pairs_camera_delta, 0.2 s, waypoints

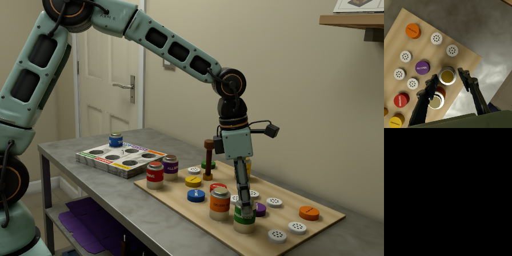R 124 171 813, 16 96 24, -5 25 -97, 61. Base. Camera 450, 5 -97 -25

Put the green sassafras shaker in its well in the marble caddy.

position x=+0 y=+5 z=+1 rotation rx=+0.1 ry=+0.0 rz=-0.1
